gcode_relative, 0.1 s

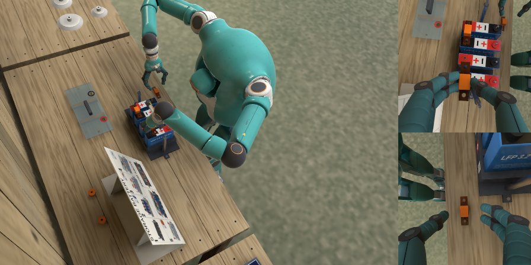R 284 -197 67, 1 35 -94, 100 -1 1, 57, tips 0 -38 145, 12 37 146, -12 37 146. L 440 86 185, 3 -37 -93, -100 -7 -1, 16, tips 0 17 145, 12 -17 146, -12 -16 146. Base. Camera 795 846 1493, -34 -42 -84, -87 48 11

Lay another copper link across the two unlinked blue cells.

T1 G91 G1 X0.0 Y0.0 Z0.0 A0.0 B0.0 C0.0 S58.2
T2 G91 G1 X2.0 Y-9.0 Z-9.3 A0.3 B-0.1 C-1.1 S1.2
T2 M100 (thumb) 0.0 -1.3 -0.6
